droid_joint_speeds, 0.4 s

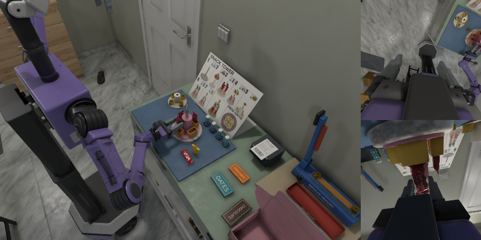R joints 152 118 -23 132 132 -68 -53, 452 -295 127, 99 -13 0, 13 99 0, 38. L joints 157 34 55 78 16 -144 93, 443 226 543, 0 0 -100, 0 -100 0, 94. Torso joints 789. Base. Camera -56 -882 1056, 43 48 -76, 74 -67 0

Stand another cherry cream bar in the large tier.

[0.03, -0.01, -0.09, -0.18, -0.27, 0.14, 0.22, 1.00, 0.00, 0.00, 0.00, 0.00, 0.00, 0.00, 0.00, 0.00, 0.000, 0.000, 0.000, 0.000]
